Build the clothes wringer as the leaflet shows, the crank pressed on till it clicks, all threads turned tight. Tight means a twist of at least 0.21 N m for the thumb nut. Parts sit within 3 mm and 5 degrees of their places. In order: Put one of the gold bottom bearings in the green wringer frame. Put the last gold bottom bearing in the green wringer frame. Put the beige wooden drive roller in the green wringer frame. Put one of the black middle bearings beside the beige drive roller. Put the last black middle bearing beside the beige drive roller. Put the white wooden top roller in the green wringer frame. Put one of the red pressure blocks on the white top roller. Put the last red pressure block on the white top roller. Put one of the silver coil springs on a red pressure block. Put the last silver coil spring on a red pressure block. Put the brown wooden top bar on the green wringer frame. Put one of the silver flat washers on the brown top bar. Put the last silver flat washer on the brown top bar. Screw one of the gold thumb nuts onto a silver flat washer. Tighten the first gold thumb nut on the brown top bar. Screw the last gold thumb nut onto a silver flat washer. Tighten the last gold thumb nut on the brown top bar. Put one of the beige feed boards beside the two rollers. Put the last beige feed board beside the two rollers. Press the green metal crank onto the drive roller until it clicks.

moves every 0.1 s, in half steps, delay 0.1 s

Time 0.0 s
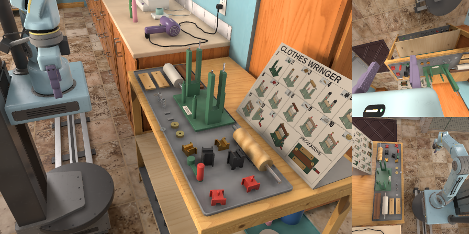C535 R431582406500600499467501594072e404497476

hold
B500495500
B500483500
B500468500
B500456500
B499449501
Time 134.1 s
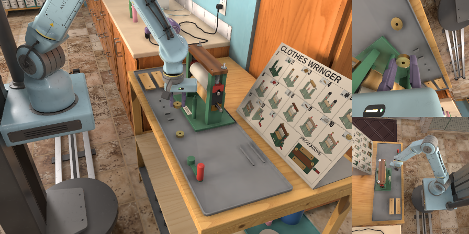C535 R502630456501600500400501498028e453514447

R516400494502466501500
R515400496502466501500
R516400494500466500500
R521406497500466500500
R542430502499466502500
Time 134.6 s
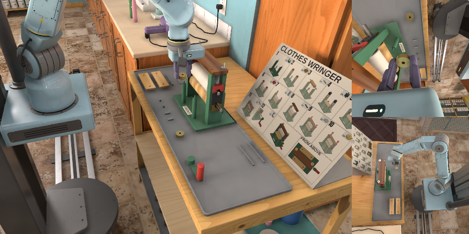C535 R506602455501600500406501466028e438506446

R565456508499464502500
R586482512500466500500
R598494516500466500500
R598502516500468500500
R591502516500470500500
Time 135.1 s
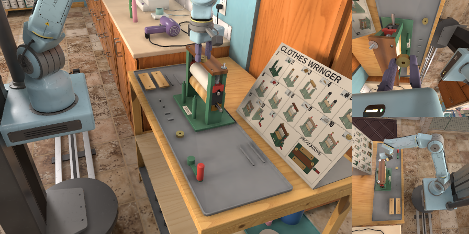C535 R524591457500600500422500438028e449512444

R564500509500478500500
R539500507501486498500
R518500502
R506500502
hold
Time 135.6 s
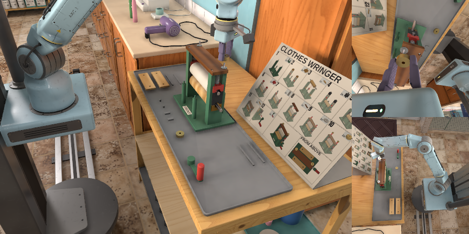C535 R540591460500600500434501425028e461522445

hold
R500502500
hold
R500504500
R500508500
R500510500
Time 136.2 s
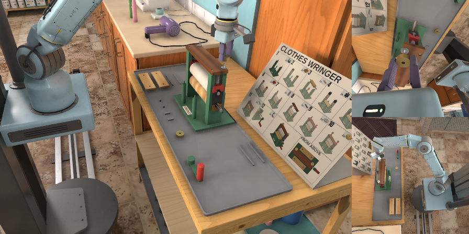C535 R540592460501600500434501425028e461522445

R500510500
R500510500
R500510500
R500508500
hold
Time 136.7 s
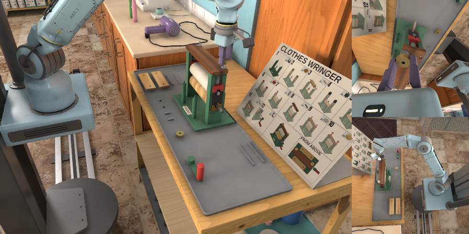C535 R540595460501600500434501425028e462523445

R500502500
hold
hold
hold
R500502500
R500506500
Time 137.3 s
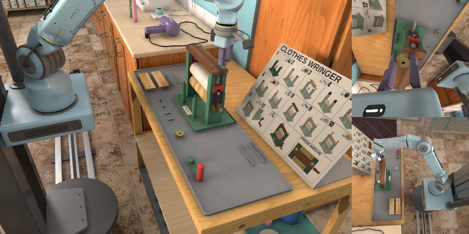C535 R540596460501600500434501425028e462523445

R500508500
R499508502499504502500
R498504503499528502500
R496504507500556500500
R494504508500582500500e495492514
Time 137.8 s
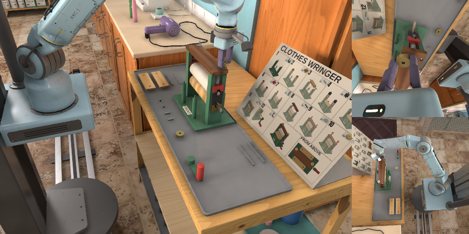C535 R540597460500600500428500431028e463523445

R495504511500598500500
R497504512500604500500
R500504514500604500500
R503504514502604501500
R504504512502606501500
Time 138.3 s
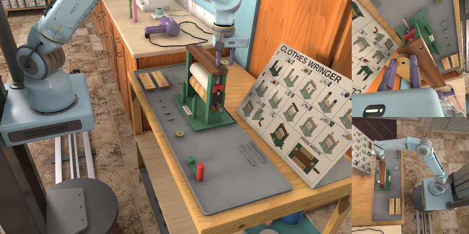C535 R539597463501600500401501512028e462521451

R507504512499606502500
R509504508499608502500
R512504508500610500500
R511504505502612501500
R513504502502612501500
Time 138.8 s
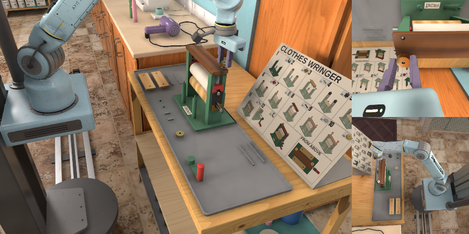C535 R541597465501600500457501590028e463520460

R513504499500612500500e511510522
R512504496500610500500
R512504493502612501500
R511504491502616501500
R508504488500616500500
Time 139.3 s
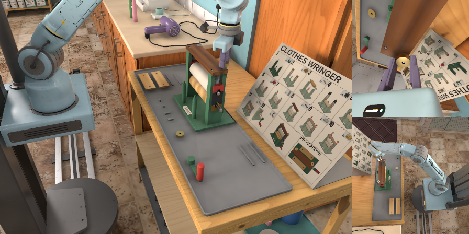C535 R544597465502600500556499583028e465522467

R506504487500616500500
R503504485502618501500
R500504486500616500500
R497504486500616500500
R495504487500616500500
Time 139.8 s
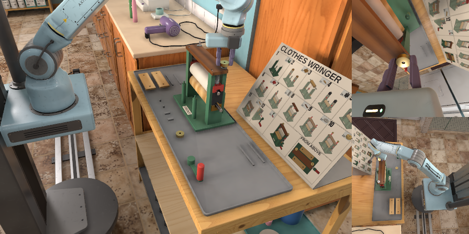C535 R546597462501600499599499488028e467525475

R491504489500618500500
R490504490500618500500
R487504494500616500500
R486504495500614500500e500504529
R484504499502616501500
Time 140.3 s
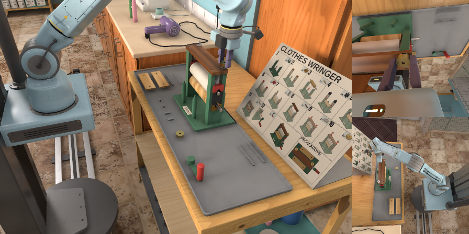C535 R544597459501600499536499407028e468526483

R484504502502614501500
R488504504499606502500
R489504505499588502500
R495504504500550500500
hold
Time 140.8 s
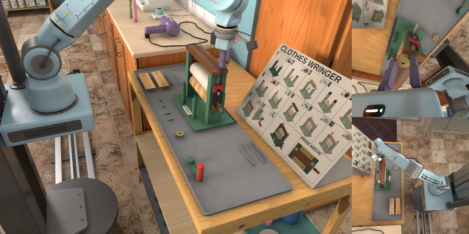C535 R540597460501600500442500419028e467528492

hold
R500502500500500500513
R500504500
hold
Re504506508
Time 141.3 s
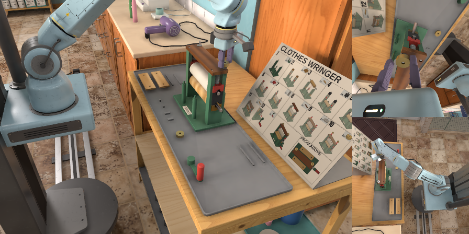C535 R540597460501600500435500424041e467529493

hold
R501500496499482502500
R501500491500454500500e500496486
R506500487500424500500
R513500492500402500500
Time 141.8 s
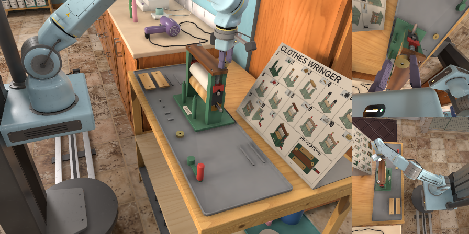C535 R540597459500600499449500414041e468529493

R518500495500388500500
R519500501500386500500
R518498505500386500500
R518500510500386500500
R514500512500386500500
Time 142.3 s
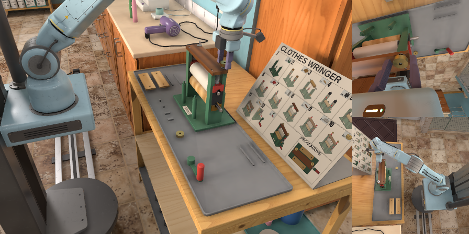C535 R544597458501600499545499411041e469527483

R512500515500386500500
R508500517502386501500
R504500519500386500500
R499500519500384500500
R495500518500386500500
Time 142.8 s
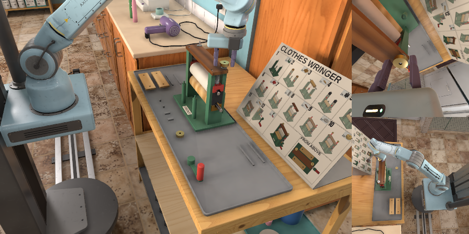C535 R547597462501600499600499499041e469526475

R492500516500386500500
R487500515500386500500
R485500512500388500500
R484500509500386500500
R482500505500386500500
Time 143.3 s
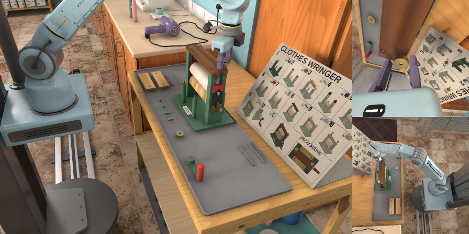C535 R545598466501600500548499588041e466523469

R482500502500386500500
R481500497500388500500
R483498493500390500500
R485500490500390500500
R487500487500390500500
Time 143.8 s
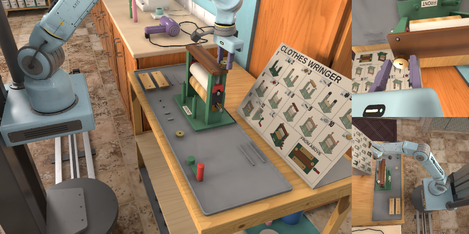C535 R540597466501600500447500585041e462520461

R488500485500392500500e492498458
R494500484500394500500
R498502482500396500500
R501500484501396498500
R504500483503396499500
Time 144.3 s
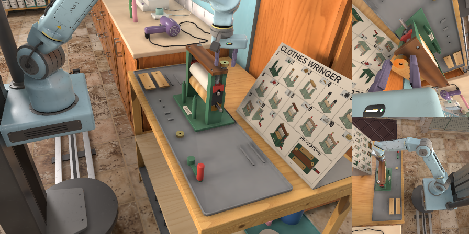C535 R538598462500600500400500500041e461520451

R508500484500398500500
R509502487500400500500
R510498490500410500500e509520470
R511500491500424500500e510520471
R508502498500450500500
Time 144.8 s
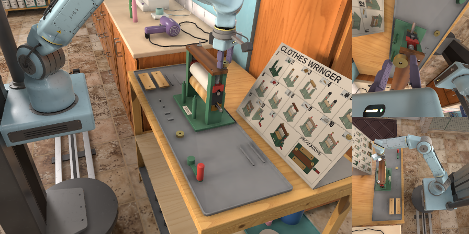C535 R539597459500600500441500419041e462524443

R507500507500480500479
R504500508
hold
hold
hold
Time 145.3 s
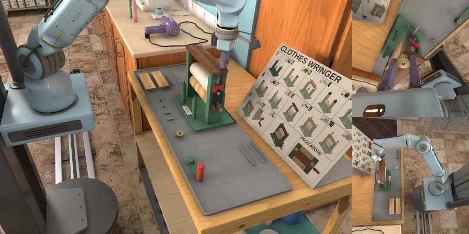C535 R541598459500600500460500408028e464526442

hold
hold
R497500501500520500490
R493500503500548500500
R491500506500574500500
R492500509500592500500
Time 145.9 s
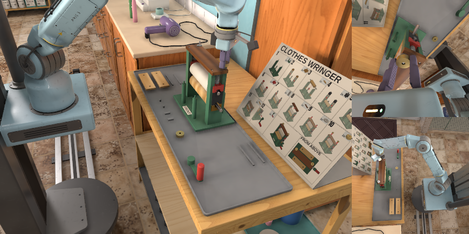C535 R540598459500600500445500416027e463525443

R493500510500602500500
R495500511500602500500
R497500512500602500500
R498500513500602500500
R501500513500604500500
